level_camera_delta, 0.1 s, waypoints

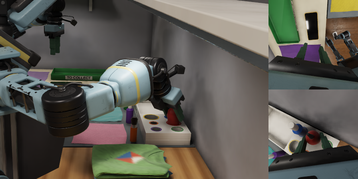R 146 391 1086, 42 80 43, 72 0 -69, 44. L -342 300 1603, 0 100 0, -19 0 -98, 40. Base. Camera 1239, 1 28 96, 100 -5 0

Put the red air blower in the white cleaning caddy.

R500506500500500500490 L501499499 B500500500
